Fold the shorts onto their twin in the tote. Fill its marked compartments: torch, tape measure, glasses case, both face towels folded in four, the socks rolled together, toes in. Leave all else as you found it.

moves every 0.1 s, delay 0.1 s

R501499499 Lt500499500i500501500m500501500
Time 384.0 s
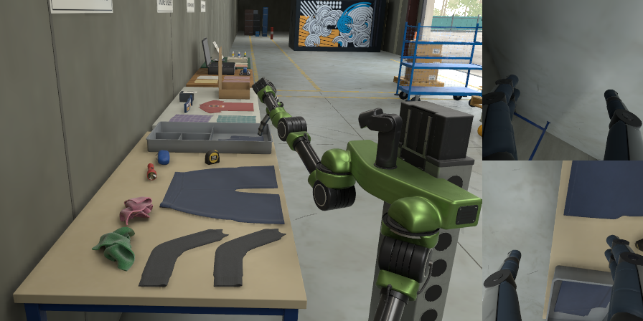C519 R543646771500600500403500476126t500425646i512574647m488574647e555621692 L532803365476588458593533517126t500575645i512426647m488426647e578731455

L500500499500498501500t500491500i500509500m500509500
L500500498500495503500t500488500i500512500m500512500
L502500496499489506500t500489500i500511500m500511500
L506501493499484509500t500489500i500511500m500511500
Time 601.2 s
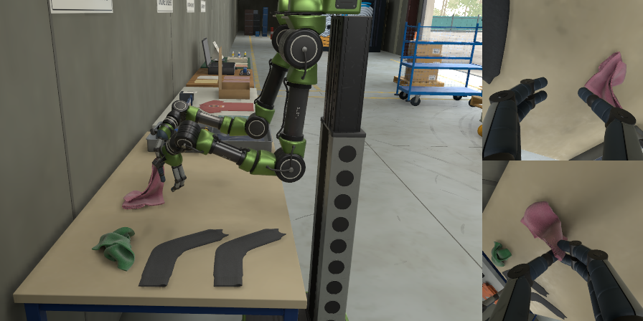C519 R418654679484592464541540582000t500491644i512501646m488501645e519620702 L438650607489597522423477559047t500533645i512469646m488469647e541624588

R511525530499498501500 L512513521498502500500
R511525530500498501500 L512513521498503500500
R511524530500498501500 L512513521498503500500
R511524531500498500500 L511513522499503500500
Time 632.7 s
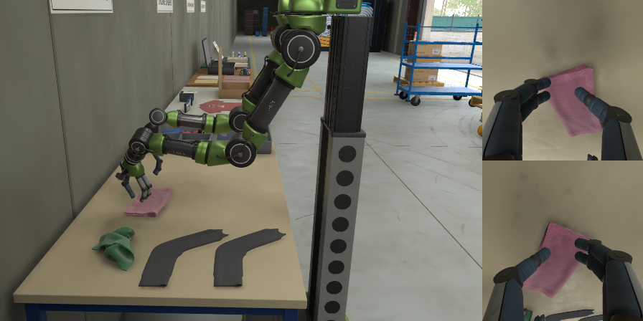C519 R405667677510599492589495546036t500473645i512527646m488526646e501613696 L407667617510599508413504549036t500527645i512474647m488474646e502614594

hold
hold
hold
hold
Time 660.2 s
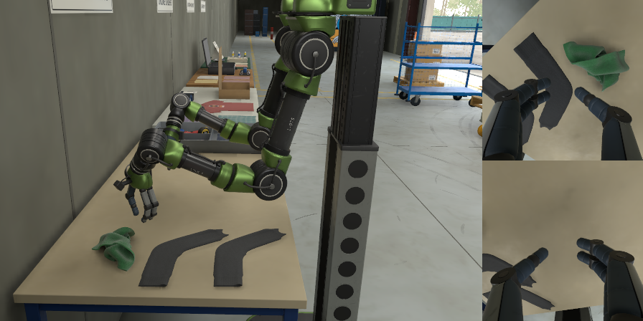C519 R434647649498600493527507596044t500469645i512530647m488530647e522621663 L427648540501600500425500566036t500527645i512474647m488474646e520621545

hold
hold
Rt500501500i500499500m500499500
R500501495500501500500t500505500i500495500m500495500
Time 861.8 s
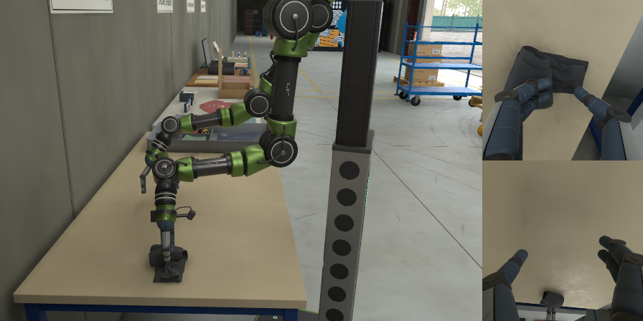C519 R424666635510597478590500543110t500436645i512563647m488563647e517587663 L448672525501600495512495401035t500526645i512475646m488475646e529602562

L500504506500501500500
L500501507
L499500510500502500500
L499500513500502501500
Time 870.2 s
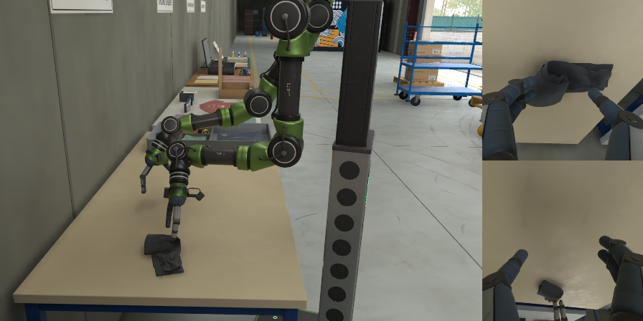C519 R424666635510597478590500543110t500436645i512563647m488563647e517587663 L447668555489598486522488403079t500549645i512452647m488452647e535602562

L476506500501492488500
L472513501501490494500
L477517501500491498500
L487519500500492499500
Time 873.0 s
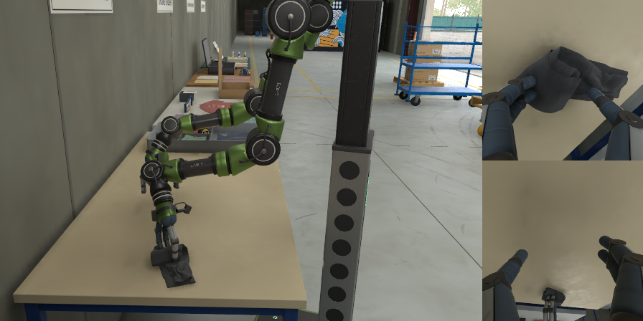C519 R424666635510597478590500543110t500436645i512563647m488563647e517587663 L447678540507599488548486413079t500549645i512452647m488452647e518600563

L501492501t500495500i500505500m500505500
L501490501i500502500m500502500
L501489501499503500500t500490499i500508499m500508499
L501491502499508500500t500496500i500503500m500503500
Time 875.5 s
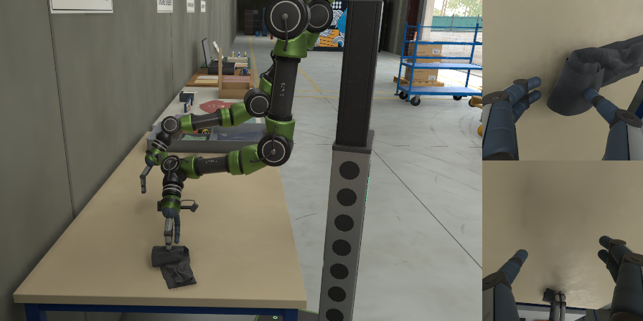C519 R424666635510597478590500543110t500436645i512563647m488563647e517587663 L446679551500597477499477403065t500542645i512460646m488459646e527601564

L502508500
L501506500
L501505500499500500500
hold
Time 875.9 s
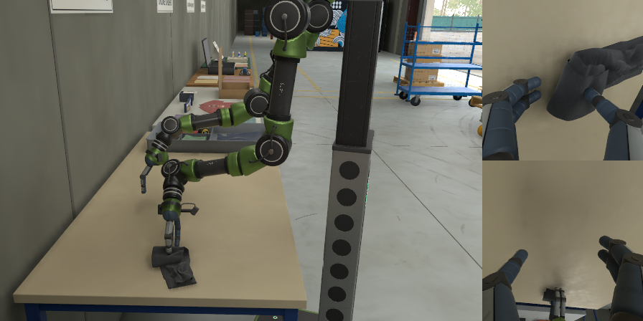C519 R424666635510597478590500543110t500436645i512563647m488563647e517587663 L447682551500597475499475403065t500542645i512460646m488459646e526601564

hold
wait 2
L502500498499500500500t500491500i500508500m500508500
Lt500488500i500512500m500512500
L501499497498500500500t500488500i500512500m500512500
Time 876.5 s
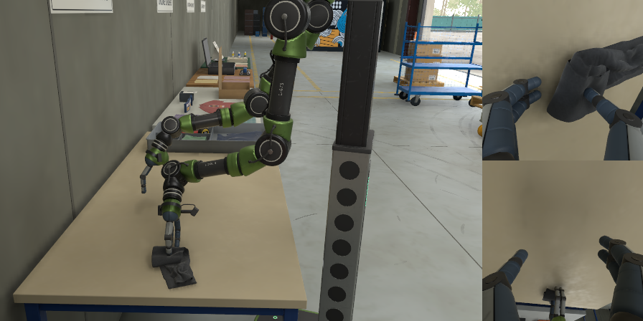C519 R424666635510597478590500543110t500436645i512563647m488563647e517587663 L447682551500597475498475403062t500540645i512461646m488461646e526601564

L501499497497500500500t500488500i500512500m500512500
L501499497497500500500t500488500i500512500m500512500
L501500497497500500500t500488500i500512500m500512500
L501499497496500500500t500488500i500512500m500512500
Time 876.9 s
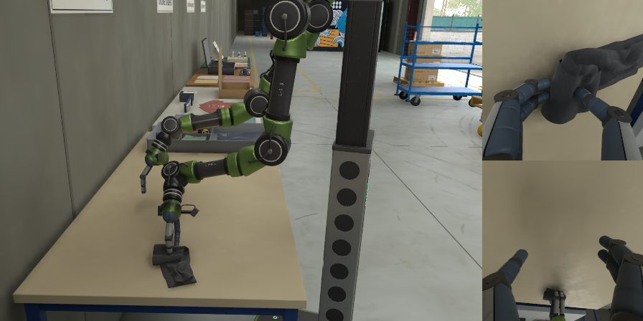C519 R424666635510597478590500543110t500436645i512563647m488563647e517587663 L447682550500596472498472404032t500525645i512476646m488476647e525601564

L501499497496500500500t500495498i500504499m500504499
L501500497495500500500t500483493i500513495m500513495
L501500497495500500500t500473486i500521491m500521491
L501500497495500500500t500473486i500522491m500522491
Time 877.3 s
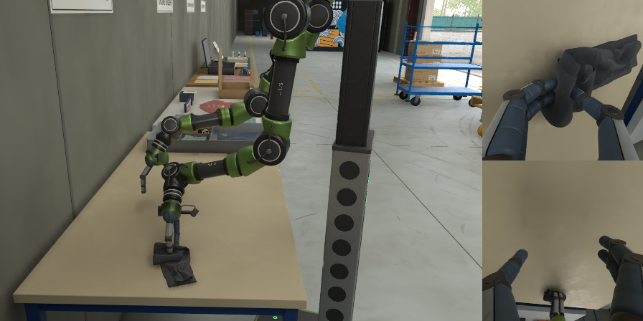C519 R424666635510597478590500543110t500436645i512563647m488563647e517587663 L447682549500595468498468405013t500516644i512485646m488485646e525601564

L501500497495500500500
L501500497494500500500
L501500497493500500500
L501500497492500500500
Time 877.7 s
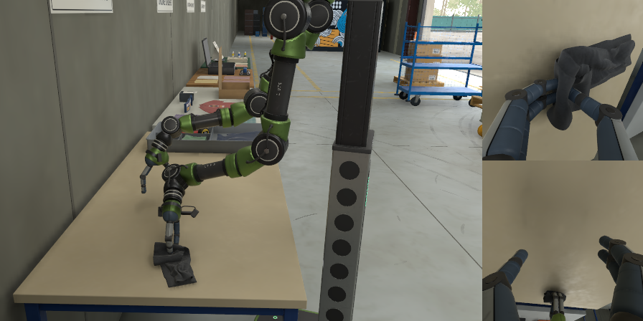C519 R424666635510597478590500543110t500436645i512563647m488563647e517587663 L447682548500592462499462408008t500512643i512487645m488488645e523601565

L501500497491500500500
L501500497490500500500
L501500497490500500500
L501500498492500500500
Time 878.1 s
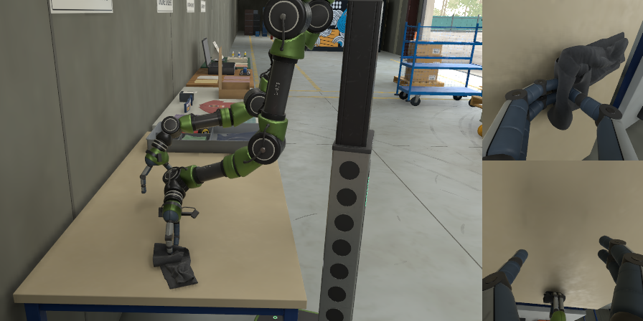C519 R424666635510597478590500543110t500436645i512563647m488563647e517587663 L447682546499588453499453412007t500512643i512487645m488488645e521601566

hold
hold
L501500500500500500500
hold
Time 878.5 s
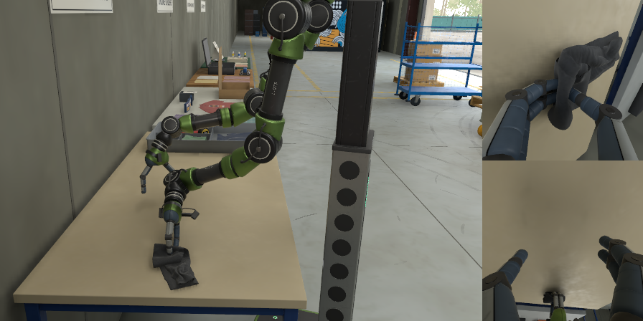C519 R424666635510597478590500543110t500436645i512563647m488563647e517587663 L447682546499585447499447415007t500512643i512487645m488488645e518601567

hold
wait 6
L501497501502500500500
L501495502505499500500
L500492503509498500500
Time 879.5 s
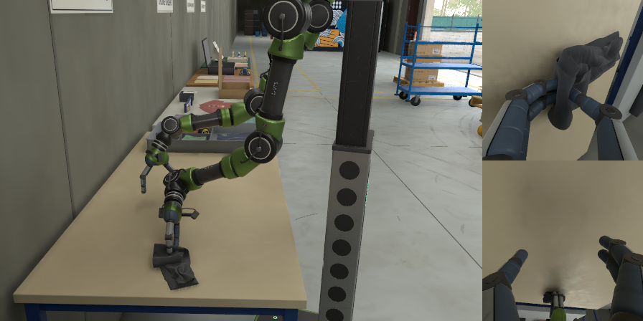C519 R424666635510597478590500543110t500436645i512563647m488563647e517587663 L447682546500586448499448414007t500512643i512487645m488488645e519601567

L500490503512498501500
L500487504516497501500
L499485506519496502500
L499483507521495502500
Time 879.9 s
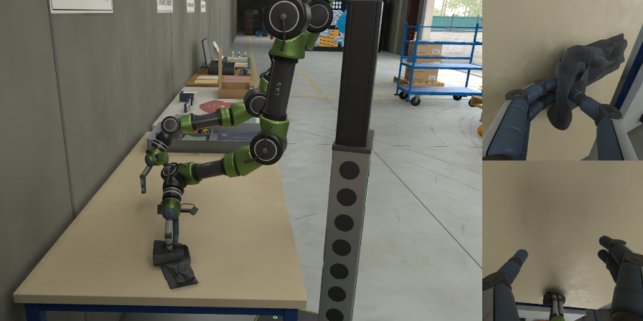C519 R424666635510597478590500543110t500436645i512563647m488563647e517587663 L446679547501592461501461408007t500512643i512487646m488488645e522601565

L498484508522495502500
L498485509522495502500
L499488510522495503500t500478488
L499490511522495503500i500521490
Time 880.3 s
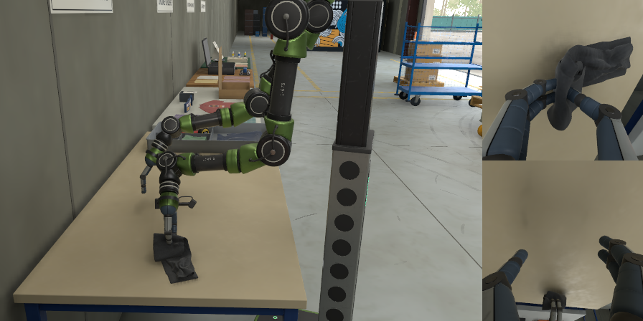C519 R424666635510597478590500543110t500436645i512563647m488563647e517587663 L446675550501599485507485401007t500511642i512486646m488487646e527601564

L499492512521495504500
L499494512519495504500
L499496512517496503500m500520490
L499497510514496502500
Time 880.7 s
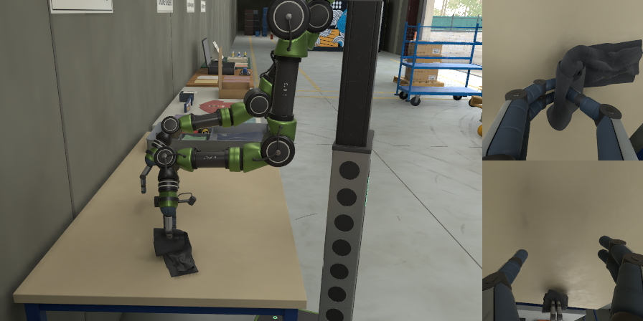C519 R424666635510597478590500543110t500436645i512563647m488563647e517587663 L445672555499600509513509401007t500510642i512486646m488487646e529602563

L499498508510497502500
L500498504506498501500
hold
L501499501
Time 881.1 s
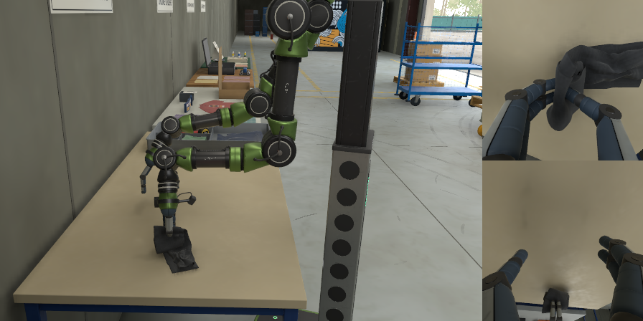C519 R424666635510597478590500543110t500436645i512563647m488563647e517587663 L445672557497598520515520403007t500510641i512486646m488487646e529602563

hold
hold
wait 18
L501499501502500503500
L501499501503500505500
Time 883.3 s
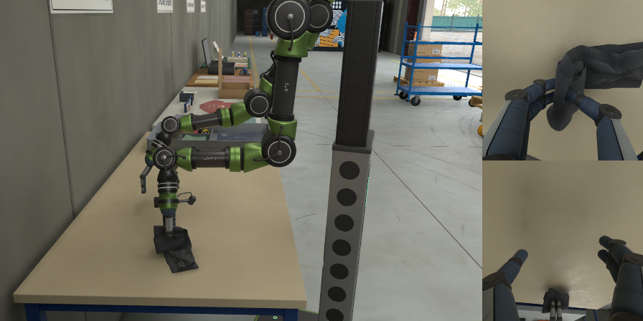C519 R424666635510597478590500543110t500436645i512563647m488563647e517587663 L445672557497598520516520403006t500510641i512486646m488487646e529602563

L502499502505500508500
L502498503507500511500
L502499505509500514500
L501499506511500517500
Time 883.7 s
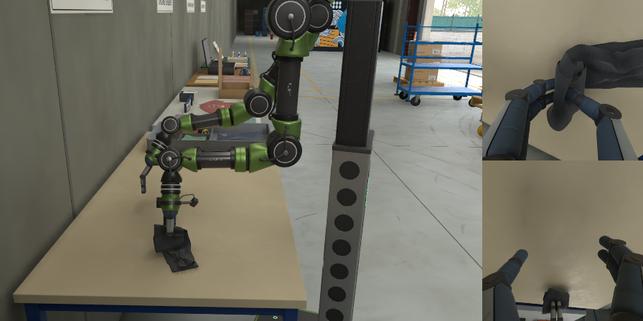C519 R424666635510597478590500543110t500436645i512563647m488563647e517587663 L444672558489596526513528405006t500510641i512486647m488487646e533602563

L501499507512500519500
L500499507512500520500t500480490
L500500508512500520500
L500500508513500519500
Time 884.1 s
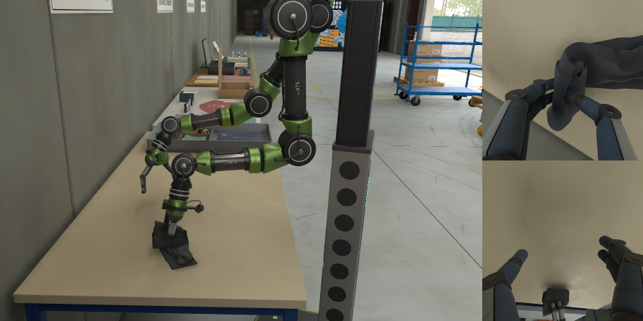C519 R424666635510597478590500543110t500436645i512563647m488563647e517587663 L444671561470587539506543410006t500509641i512485647m488486646e543601564

L500501509515500517500
L499501509518500514500
L499503509519499512500
L498503509520499511500
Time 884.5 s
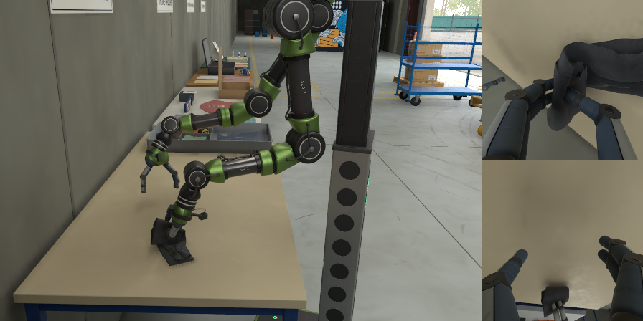C519 R424666635510597478590500543110t500436645i512563647m488563647e517587663 L443672564457572554497559419006t500509641i512485647m488486646e550600566

L498503509518499509500
L498503508516500508500
L499502506513500506500
L500502505510500505500
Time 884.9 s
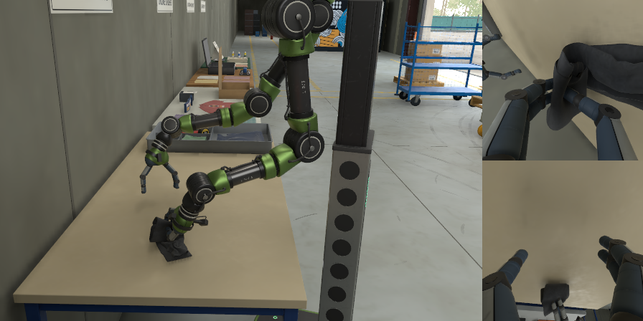C519 R424666635510597478590500543110t500436645i512563647m488563647e517587663 L442673567450556567492573433006t500508641i512485647m488486646e549600568

hold
hold
hold
hold
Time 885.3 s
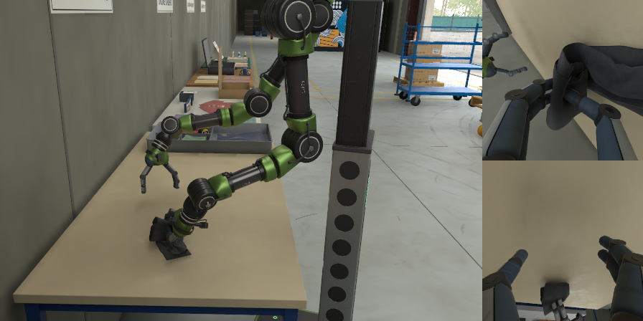C519 R424666635510597478590500543110t500436645i512563647m488563647e517587663 L442673568449549570489577438006t500508641i512485647m488486646e548600569

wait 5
L502500499t500488495i500516492m500515493
L503500497500500499500t500510503i500496498m500495499
L504500494499499498500t500530505i500477500m500476500
L504500492498499496500t500535504i500473500m500472500
L505500491496498494500t500529501i500476500m500476500
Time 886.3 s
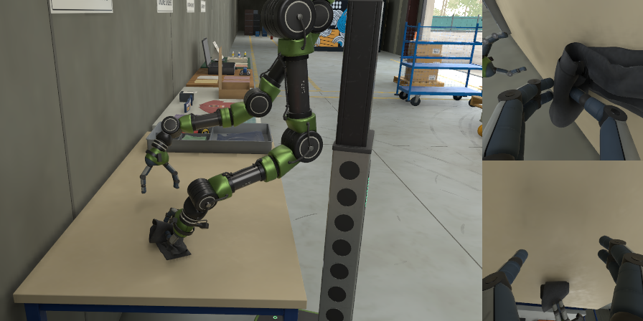C519 R424666635510597478590500543110t500436645i512563647m488563647e517587663 L443673567449550570491577437036t500526645i512473647m488473647e548600569

L506500490494497492500t500513500i500489500m500489500
L507499489493495490500t500503500i500496500
L508499488492495489500
L509499487491494487500
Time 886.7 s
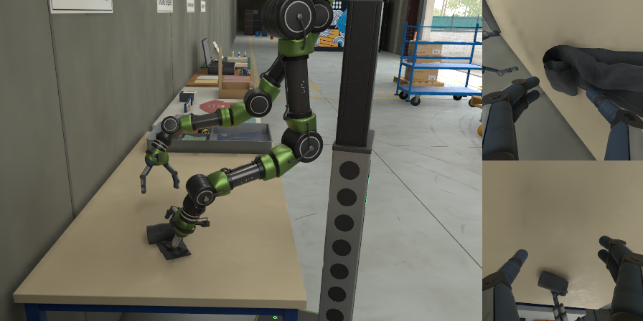C519 R424666635510597478590500543110t500436645i512563647m488563647e517587663 L444674563451559564500573432071t500545645i512457647m488457647e548600569

L510499487490494486500t500499500
L510499487489494485500
L510499487489494485500
L510500487489494485500
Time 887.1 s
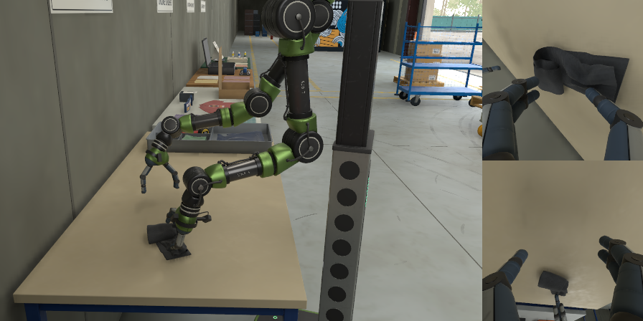C519 R424666635510597478590500543110t500436645i512563647m488563647e517587663 L447674558458573553515564424070t500544646i512457647m488457647e548600568

L510500487489493485500
L510500487489493485500
L509500488490494485500
L509501488490494486500
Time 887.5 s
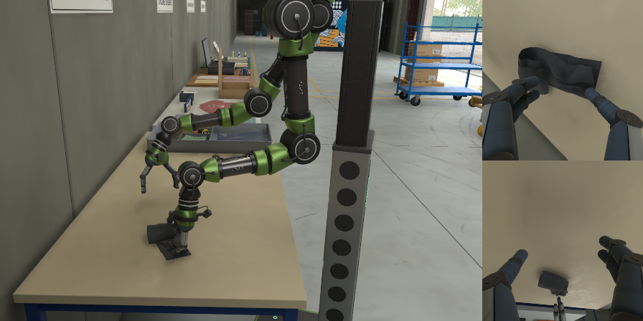C519 R424666635510597478590500543110t500436645i512563647m488563647e517587663 L450674554467586540531550419070t500544646i512457647m488457647e546600566

L509503489491494486500
L509503490491494487500
L508504491491495487500
L508503492491496488500
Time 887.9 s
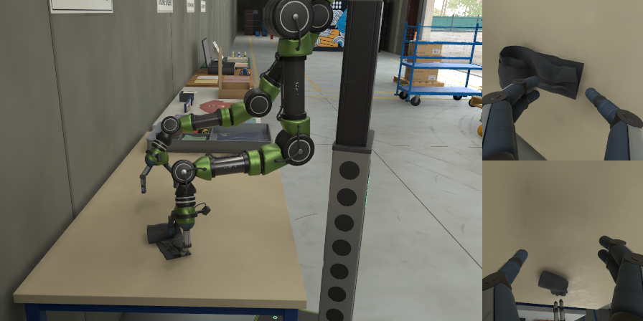C519 R424666635510597478590500543110t500436645i512563647m488563647e517587663 L453676549478594528543535417070t500544646i512457647m488457647e542601565

L507503493492496490500
L506502495494496491500
L504501497
L502500499498499497500
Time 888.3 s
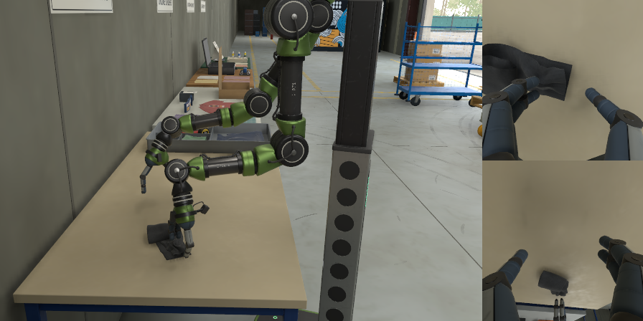C519 R424666635510597478590500543110t500436645i512563647m488563647e517587663 L455677547488598518550522416070t500544646i512457647m488457647e537601563

hold
hold
hold
L499496505499501499500
L496493510498503499500
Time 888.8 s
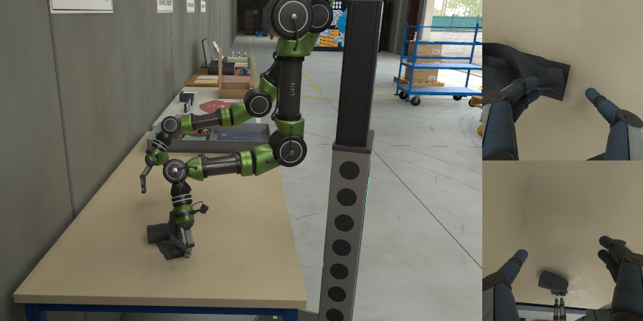C519 R424666635510597478590500543110t500436645i512563647m488563647e517587663 L455677547490598517550520416070t500544646i512457647m488457647e536601563

L491488518495506498500
L486485525493508497500
L481483534491510495500
L476485541489512494500
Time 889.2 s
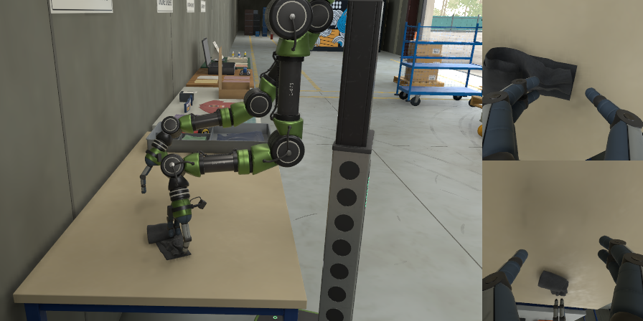C519 R424666635510597478590500543110t500436645i512563647m488563647e517587663 L453674551492599513546515413070t500544646i512457647m488457647e534602563

L473489546488514494500
L471494548487515494500
L471498548487515495500
L471501547487515495500
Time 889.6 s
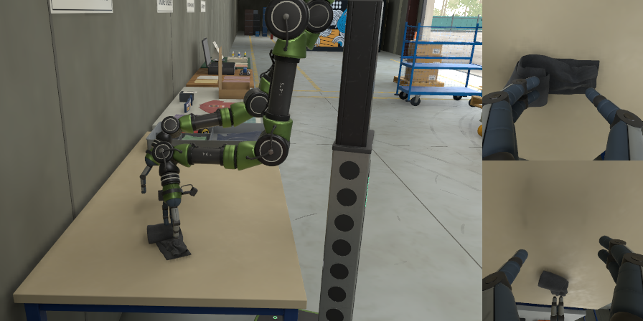C519 R424666635510597479590500543110t500436645i512563647m488563647e517587663 L445671565499600500534500406070t500544646i512457647m488457647e523601564

L476504542489514496500
L482507536490511497500
L488510527492508498500
L493511519494506499500
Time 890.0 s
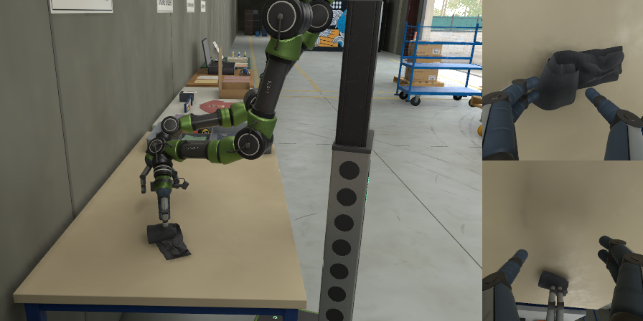C519 R424666635510597478590500543110t500436645i512563647m488563647e517587663 L437672579503599486518485403070t500544646i512457647m488457647e510599572

L496510513
L498508509498503500500
L499505505499501500500
hold
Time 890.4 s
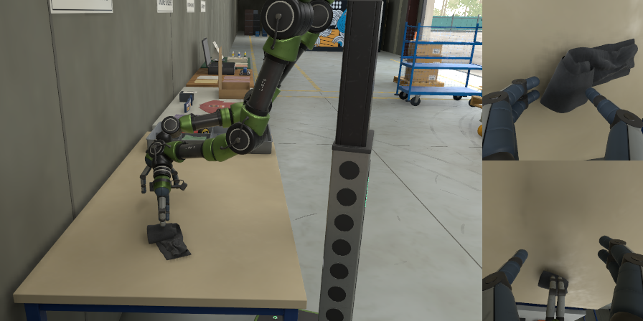C519 R424666635510597478590500543110t500436645i512563647m488563647e517587663 L435675585503598480512480403070t500544646i512457647m488457647e505597576

hold
hold
hold
R501503500e498503500 L501503500e498503501
R501508500e498508500 L501508500e498509501
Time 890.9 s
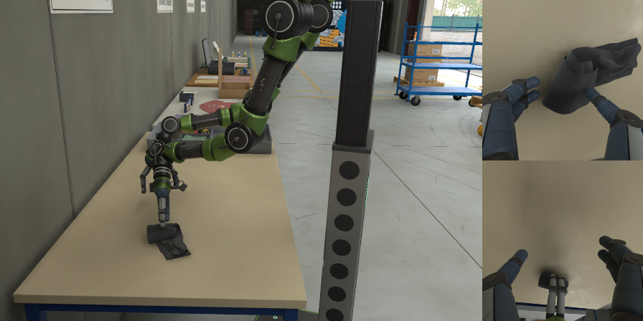C519 R424666635510597478590500543110t500436645i512563647m488563647e517587663 L435676585503598479512479403070t500544646i512457647m488457647e504596577

R501512500e498512500 L501512500e498513501
R501510501e498510500 L501509500e498511501
hold
hold
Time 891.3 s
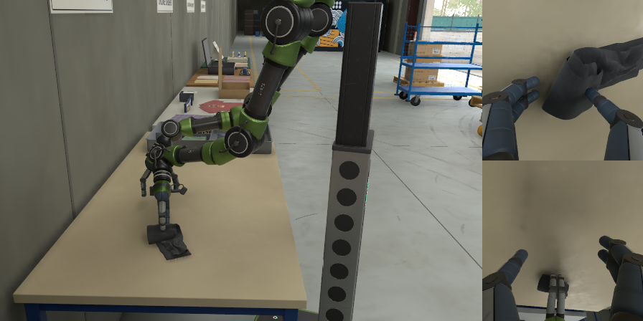C519 R424669635510597478590500543110t500436645i512563647m488563647e517591663 L435680585503598479512479403070t500544646i512457647m488457647e504600577

hold
hold
R503498506 L501500501t500498500i500501500m500501500
R505496513 L501501501499501500500t500497500i500502500m500502500
R508494523 Lt500487499i500510499m500510499
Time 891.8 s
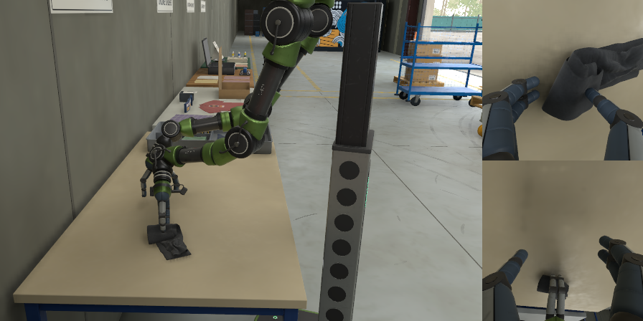C519 R424670635510597478590500543110t500436645i512563647m488563647e517591663 L435680585503598479512479403070t500544646i512457647m488457647e504600577

R511493532 L502501502498502500500t500498500i500501500m500502500
R515491542 L502502502498502500500t500488498i500510499m500510499
R517489550 L502502502498503500500t500504500i500499500m500499500
R518489555 L502503502498503500500
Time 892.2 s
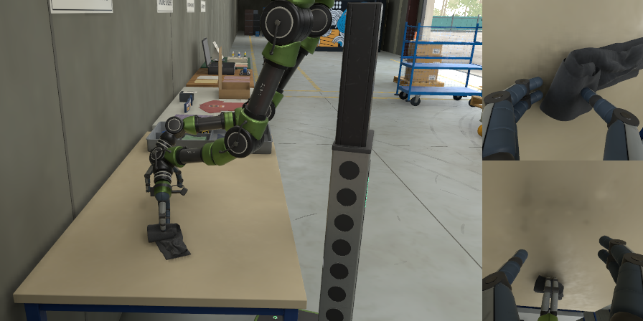C519 R427667644510597478590500543110t500436645i512563647m488563647e522594666 L435680585503597477510477403056t500536645i512462647m488463646e504600577

R518489556 L501503502498503500500
R516489551 L501503502498503500500
R514490544 L501502502
R512492534 L502502501499502500500
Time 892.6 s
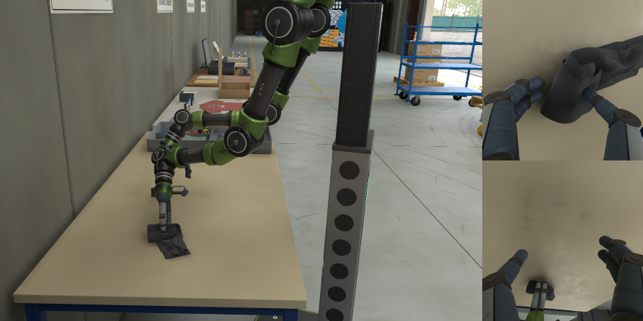C519 R433664662510597478590500543110t500436645i512563647m488563647e529598672 L435682586502597475507475403061t500540645i512462647m488462646e503600578

R509494525
R506496515 L502501500499501500500
hold
hold
